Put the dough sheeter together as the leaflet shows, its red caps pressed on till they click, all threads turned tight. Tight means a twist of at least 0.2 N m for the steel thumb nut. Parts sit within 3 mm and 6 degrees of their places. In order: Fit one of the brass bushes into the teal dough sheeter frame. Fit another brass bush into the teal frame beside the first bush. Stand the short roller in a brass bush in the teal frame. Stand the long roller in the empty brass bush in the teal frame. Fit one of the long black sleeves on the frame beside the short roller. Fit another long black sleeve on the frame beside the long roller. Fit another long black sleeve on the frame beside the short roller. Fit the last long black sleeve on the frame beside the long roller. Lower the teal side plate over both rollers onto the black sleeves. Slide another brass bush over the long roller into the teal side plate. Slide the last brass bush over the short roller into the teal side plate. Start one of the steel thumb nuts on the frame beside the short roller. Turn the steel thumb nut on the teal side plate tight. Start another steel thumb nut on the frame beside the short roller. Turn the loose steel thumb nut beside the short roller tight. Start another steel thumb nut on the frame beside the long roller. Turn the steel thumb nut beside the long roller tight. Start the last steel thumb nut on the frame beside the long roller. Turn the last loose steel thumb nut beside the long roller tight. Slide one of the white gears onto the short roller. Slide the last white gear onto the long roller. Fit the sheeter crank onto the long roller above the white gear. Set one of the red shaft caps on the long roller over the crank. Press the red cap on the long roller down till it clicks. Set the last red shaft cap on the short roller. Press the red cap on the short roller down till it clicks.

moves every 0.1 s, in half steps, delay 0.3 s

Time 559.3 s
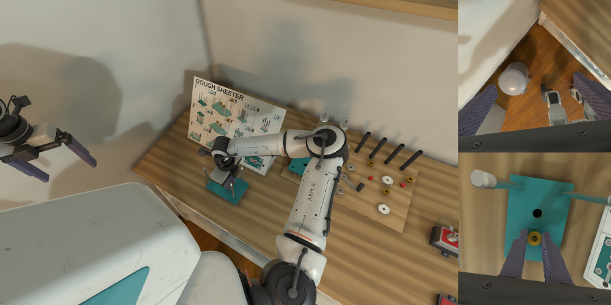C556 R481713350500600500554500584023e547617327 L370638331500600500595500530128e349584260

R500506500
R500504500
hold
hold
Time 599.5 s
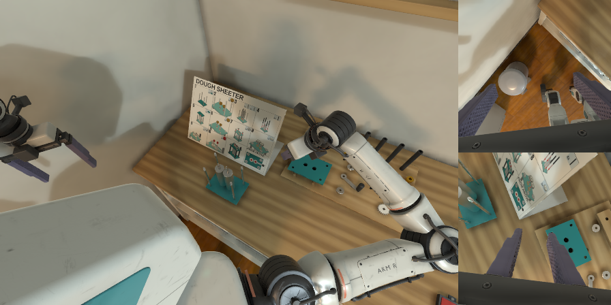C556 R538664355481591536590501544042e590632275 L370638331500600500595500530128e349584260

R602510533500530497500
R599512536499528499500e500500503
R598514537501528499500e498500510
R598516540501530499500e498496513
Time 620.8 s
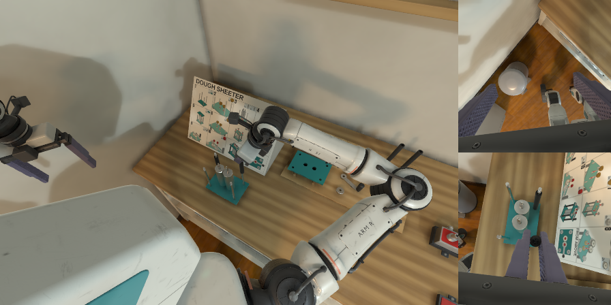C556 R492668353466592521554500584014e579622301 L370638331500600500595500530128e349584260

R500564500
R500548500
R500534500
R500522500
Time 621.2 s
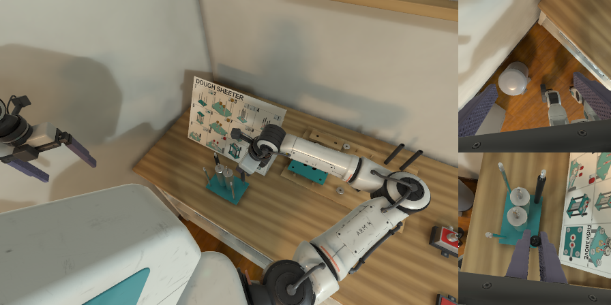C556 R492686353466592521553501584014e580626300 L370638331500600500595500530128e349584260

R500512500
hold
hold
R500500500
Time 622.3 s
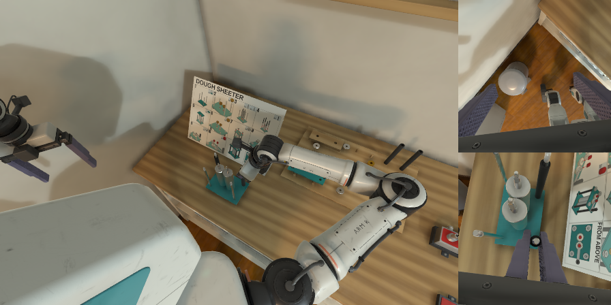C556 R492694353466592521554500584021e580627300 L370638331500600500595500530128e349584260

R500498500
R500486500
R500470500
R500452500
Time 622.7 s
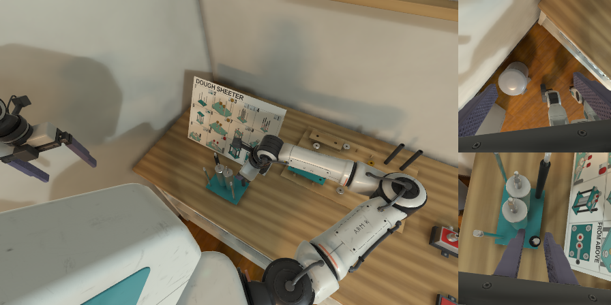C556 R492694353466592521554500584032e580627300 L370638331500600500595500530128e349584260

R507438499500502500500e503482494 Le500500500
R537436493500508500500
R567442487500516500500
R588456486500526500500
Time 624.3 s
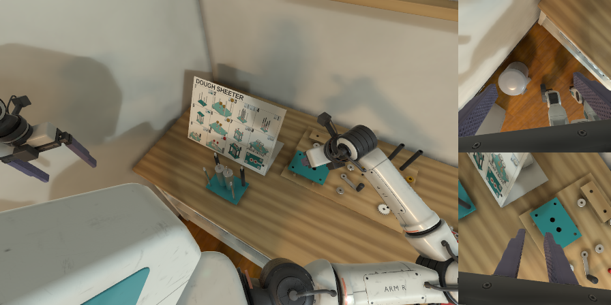C556 R553670350489592538596501527032e592632261 L370638331500600500595500530128e349584260

R600502516500538497500e500498497
R598504518501536499500e500498503
R600506519501536499500e500498508
R598506521500538497500
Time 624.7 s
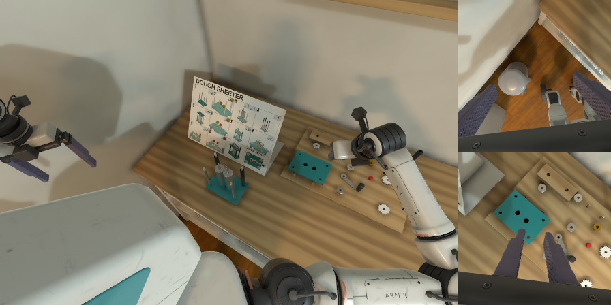C556 R576670353500592540600501498032e592634257 L370638331500600500595500530128e349584260

R595506523500538497500
R595508526501536499500
R597510528501536499500
R595512529501538499500
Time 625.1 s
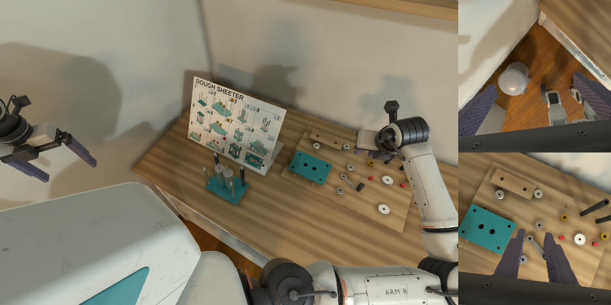C556 R600672358513592538594500466032e592632260 L370638331500600500595500530128e349583260

R594512533500538497500e492492556
R594514536500536497500
R591516539501532499500
R578520537501524499500
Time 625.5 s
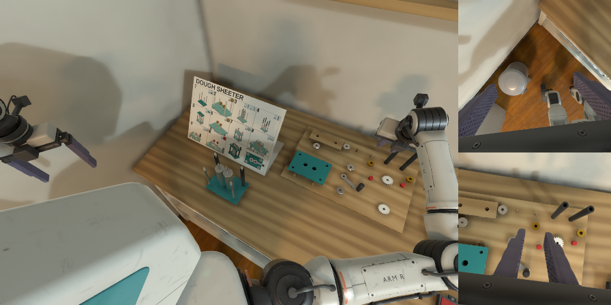C556 R622675364523592532581500441032e592630270 L370638331500600500595500530128e349584260

R558522530500514497500
R535522520
R514520512
R505512506501500499500
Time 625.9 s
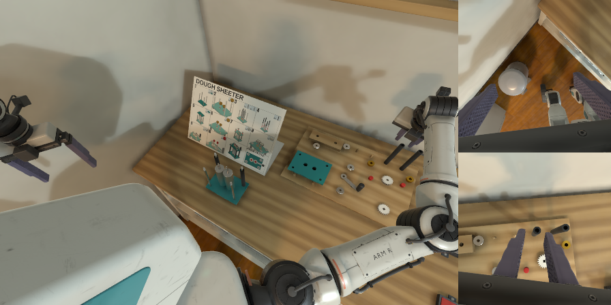C556 R639679371529592527568500427032e587627286 L370638331500600500595500530128e349584260

R500504503
hold
hold
R499518501
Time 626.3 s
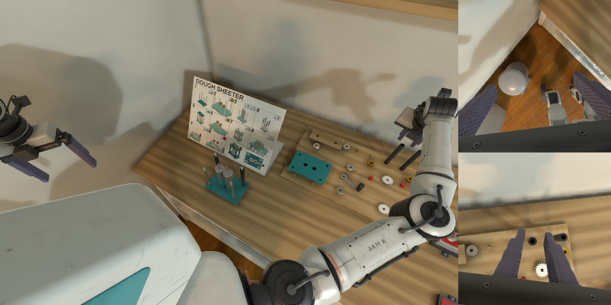C556 R641682373530592527568500427032e586627288 L370638331500600500595500530128e349584260

R499536501
R501544501
R500546500
R500540500
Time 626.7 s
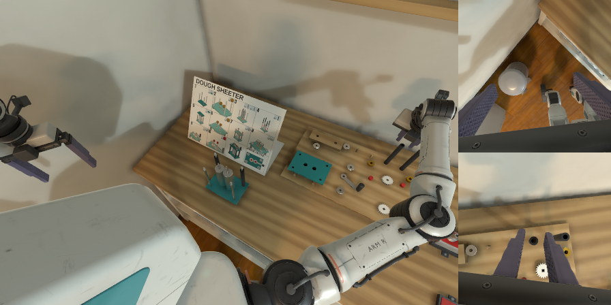C556 R641686373530591527568500427032e587627287 L370638331500600500595500530128e349584260

R500528500
R500518500
R499512501
hold
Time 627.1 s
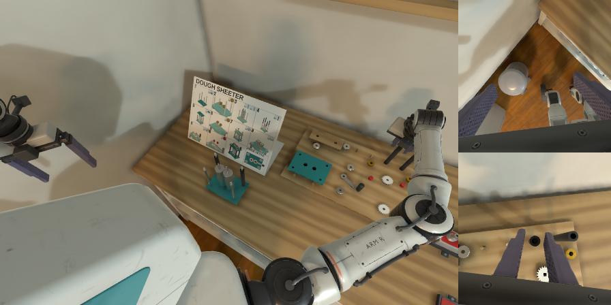C556 R641694373530591527568500427032e587628287 L370638331500600500595500530128e349584260

hold
hold
R500500500500500500468
hold
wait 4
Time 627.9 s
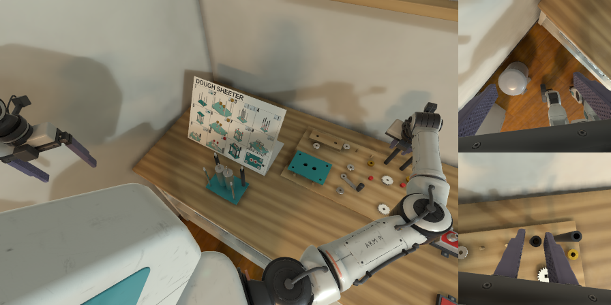C556 R641696373530591528568500427032e586628288 L370638331500600500595500530128e349584260

hold
hold
R499492499
R499478499
R497462500
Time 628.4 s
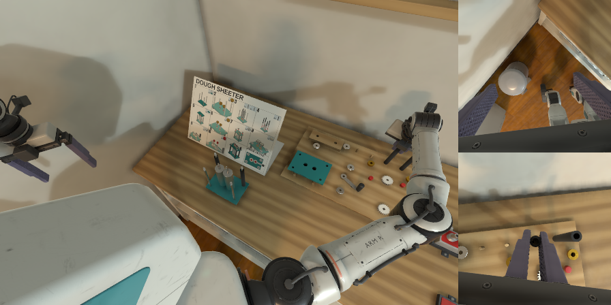C556 R641696373530591528568500427014e586628288 L370638331500600500595500530128e349584260

R492446500
R470434498500496500500
R444430492500492500500
R424434489500490500500
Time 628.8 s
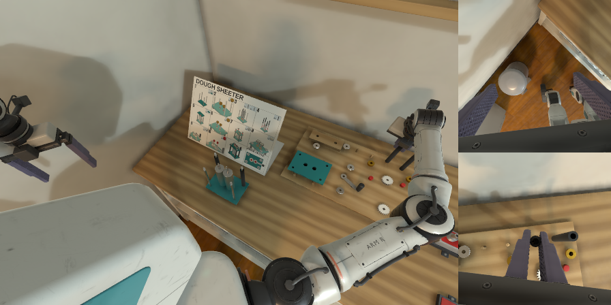C556 R641692373530591527568500427014e587628287 L370638331500600500595500530128e349584260

R413442488500486500500
R406452490499482501500
R400458489499482501500e505510482 Le500500500
R397462489499482501500
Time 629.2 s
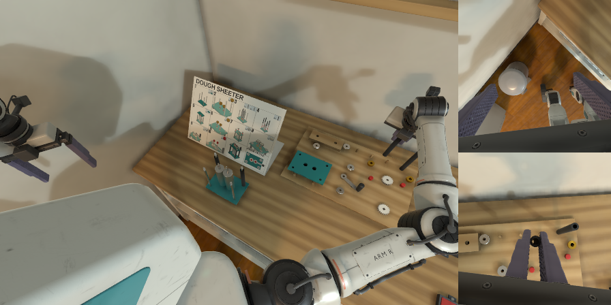C556 R630677371529591529572500430014e589627280 L370638331500600500595500530128e349584260

R396466488500480503500
R397470486498480504500
R396472488497480503500
R391474489499480501500
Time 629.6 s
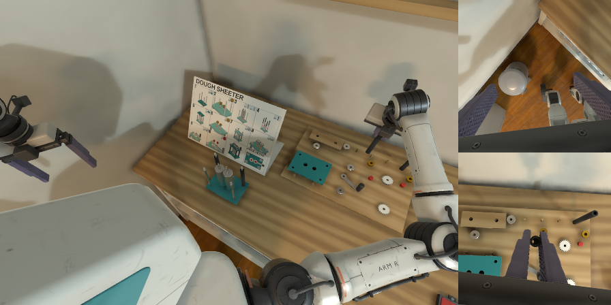C556 R605665369525591534581499442014e591629274 L370638331500600500595500530128e350584260

R391474489499482501500
R393474488499482501500
R393478488499480501500
R393480488499480501500
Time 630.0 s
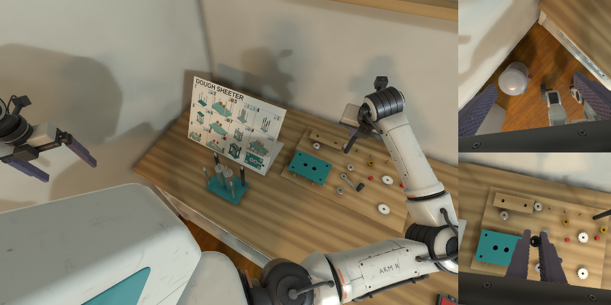C556 R585659366520591536588499453014e591628275 L370638331500600500595500530128e350584260

R393480488499480501500
R393480488499482501500
R393480488499482501500
R393482485499480501500e474478549
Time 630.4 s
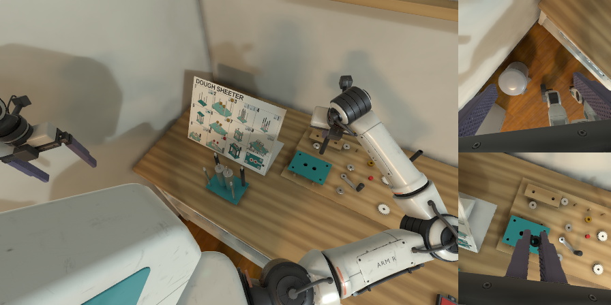C556 R559653363514591539595499468014e588626283 L370638331500600500595500530128e350584260

R394484486500480503500e473472547
R394484486500482503500
R393486485500482500500
R393488488500482500500
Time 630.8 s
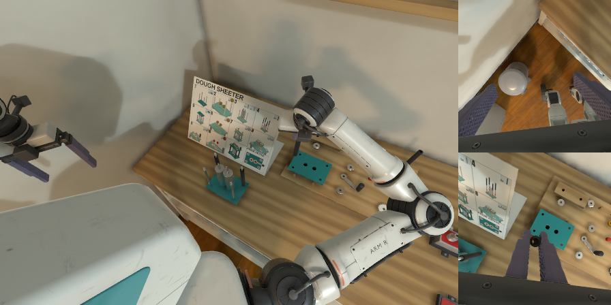C556 R535649359508591540598499482014e583621295 L370638331500600500595500530128e349584260

R393488488499480501500
R393490485499480501500
R393492485501482501500
R392494486501482501500e436472549
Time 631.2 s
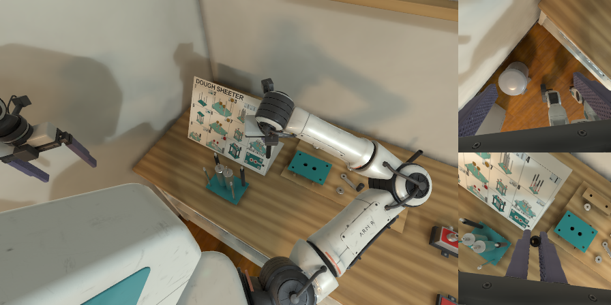C556 R514646357503591541600499494014e575616305 L370638331500600500595500530128e349584260

R392498486499482501500e432470544
R394502486499482501500
R396508485501484501500
R406516487501488501500
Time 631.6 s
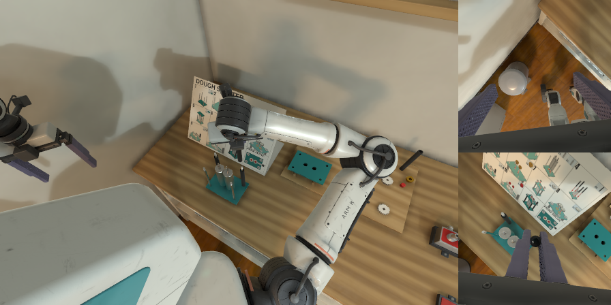C556 R490644353497591541600499508014e561610317 L370638331500600500595500530128e350584260

R425524490501492501500
R451528494
R479526498499498501500
R496518498499498501500
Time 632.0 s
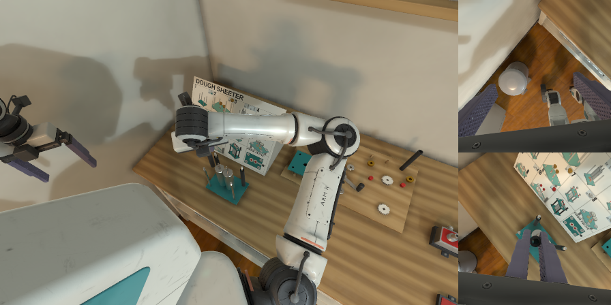C556 R465647350492591540598499520014e541606327 L370638331500600500595500530128e349584260

hold
R500502500
hold
hold
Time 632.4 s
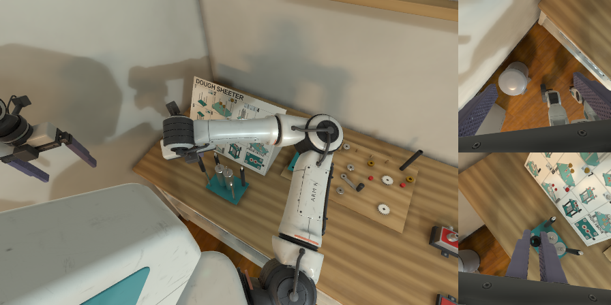C556 R460652349491591539598500522014e539607328 L370638331500600500595500530128e349584260

R500502508
R498504518
R496506520
R495508518
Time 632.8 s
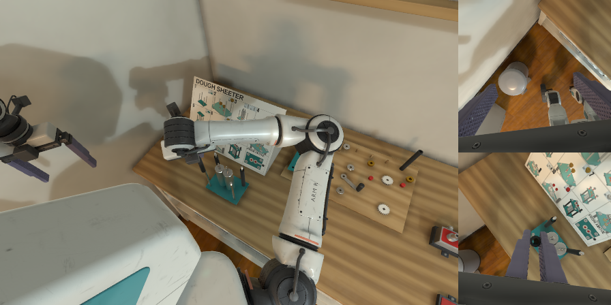C556 R460652350491591540598500522014e539608328 L370638331500600500595500530128e349584260

R497510511
R500512506
R500512503
R500512500
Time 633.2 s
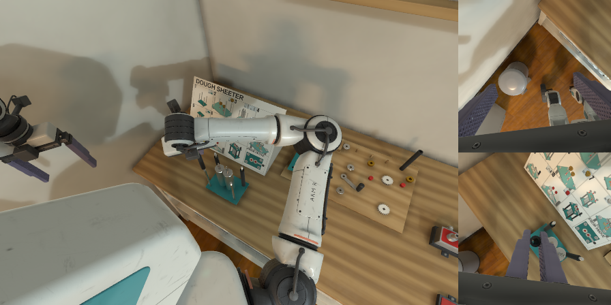C556 R459653353491591539598500522014e539609329 L370638331500600500595500530128e349584260

R500516500
R500522500
R500538500
R500554500
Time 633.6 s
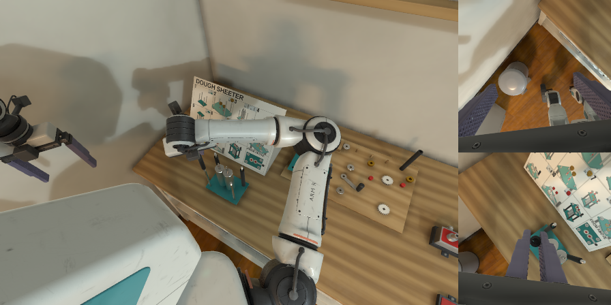C556 R459656354491591540598500522014e539610329 L370638331500600500595500530128e349584260

R501578499
R501604499e507540504
R501610499e508540503
R500582500
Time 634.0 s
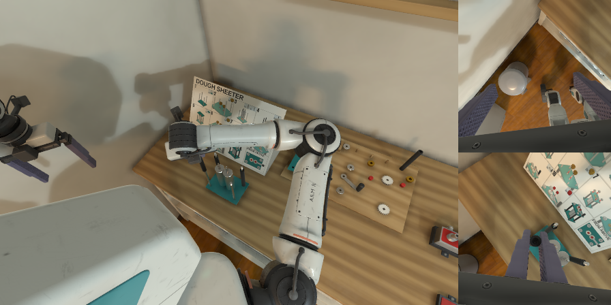C556 R459661354491590542598500521015e540614330 L370638330500600500595500530128e349584260

R501566499
R500562500
R500550500
R500536500
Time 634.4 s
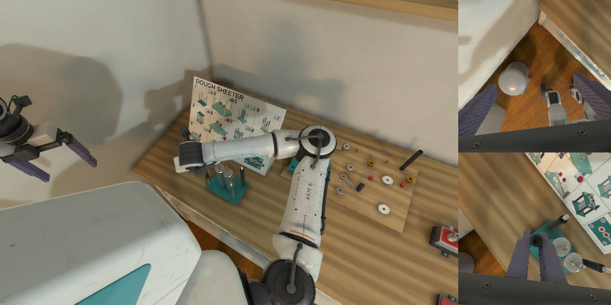C556 R459682354491591540598500522014e541623331 L370638331500600500595500530128e349584260

R500522500
R500512500
R500506500
hold
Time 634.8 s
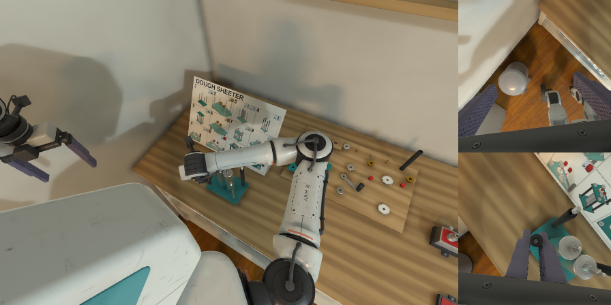C556 R459693354491591540598500522014e540627331 L370638331500600500595500530128e349584260

hold
hold
R500500500500500500510
R500500500500500500509
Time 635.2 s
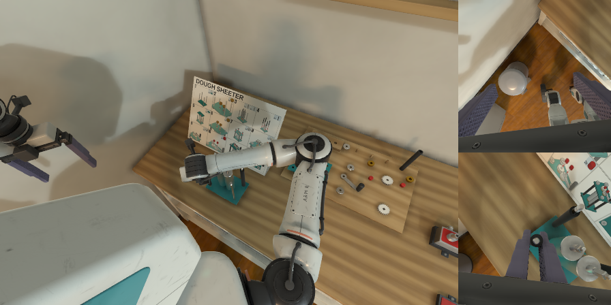C556 R459694354491591540598500522014e540628331 L370638331500600500595500530128e349584260

hold
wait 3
R500492500
R500480500
R500462500
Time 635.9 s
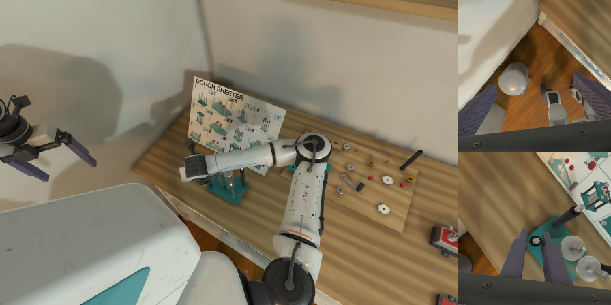C556 R459694354491591540598500522023e540628331 L370638331500600500595500530128e349584260

R500444500
R503428500
R507410502e503456494
R527412502500502500500e520454487
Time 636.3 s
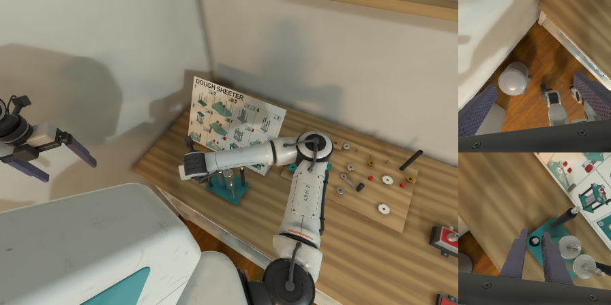C556 R459689354491591540598500522023e541625331 L370638331500600500595500530128e349584260

R559428502500506500500
R585448506500508500500
R597464508500510500500
R602476506501512499500
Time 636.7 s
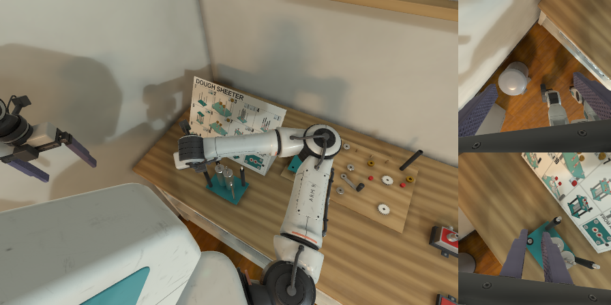C556 R462671354491591540598500521023e543617329 L370638331500600500595500530128e349584260

R603484505503514500500
R604488507503514500500
R604490507501514499500
R604494507501514499500
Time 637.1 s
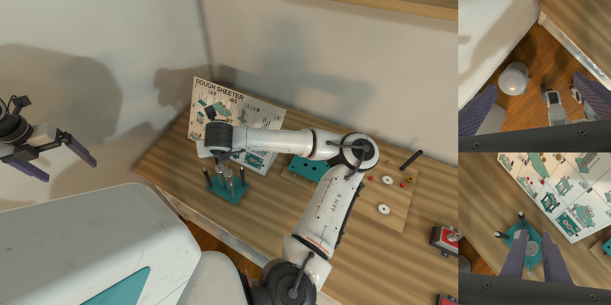C556 R486661356494591542599501513023e565617316 L370638331500600500595500530128e349584260

R604498507501514499500
R604500507501512499500
R606500508501512499500
R606502508503514497500
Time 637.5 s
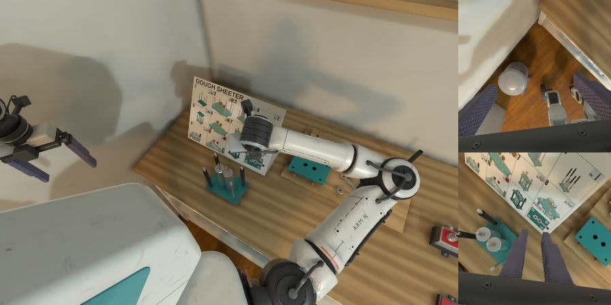C556 R506659357498590543600501504023e576620305 L370638331500600500595500530128e349584260

R606504505504514499500
R606504505503514500500
R604506507501514499500e519518438
R604508507501514499500e513522447 Le501504501
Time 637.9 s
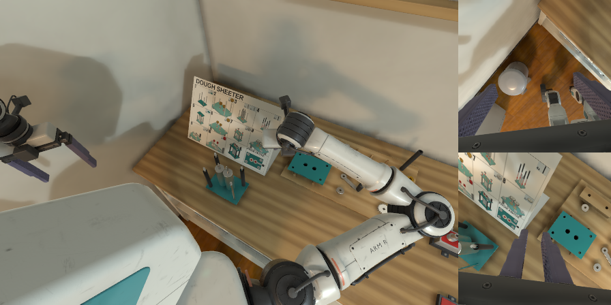C556 R530660359502589545600500494023e586625288 L370638331500600500595500530128e349584260

R604508507503514497500
R604506507503514497500
R606510505501514499500
R606510505503514500500e503510465
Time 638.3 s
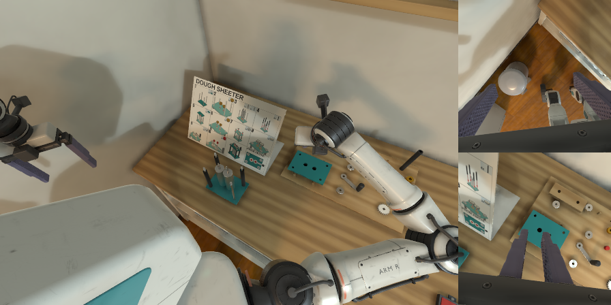C556 R554661360507589546599501483023e591629273 L370638331500600500595500530128e350584260

R606512505503514497500e501512475
R604512507503512497500
R603514505503512497500
R603514505503514497500
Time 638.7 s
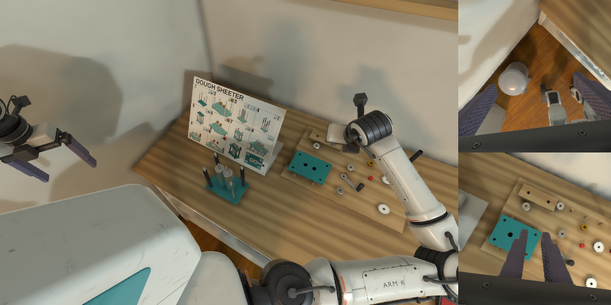C556 R580663361513588546596501472023e592632263 L370638331500600500595500530128e349584260

R604514507503514497500e500502497
R604516507503514497500e500502503
R603518505503514497500e500500508
R603518505501514499500e498500513
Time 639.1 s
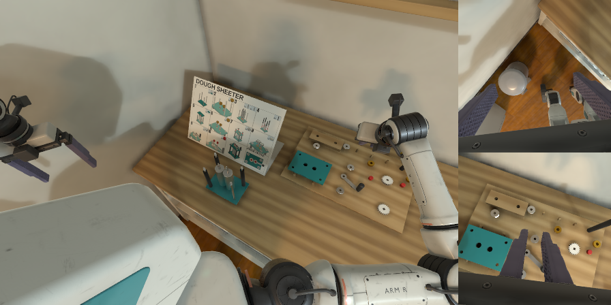C556 R604666363519587546593500463023e592632260 L370638331500600500595500530128e349584260

R603520505504514499500
R602524506503512497500
R599528506503510497500
R589528507501508499500
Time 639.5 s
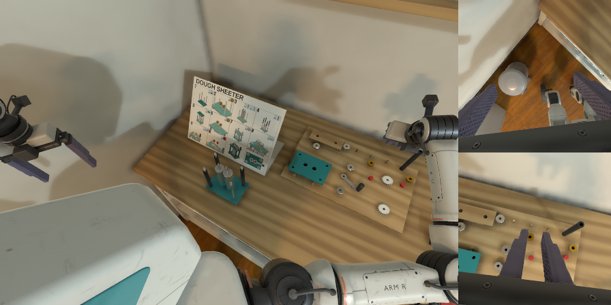C556 R624670363523586545589500454023e592632262 L370638331500600500595500530128e349584260

R572528504501506499500
R548528505
R523526504
R506518503
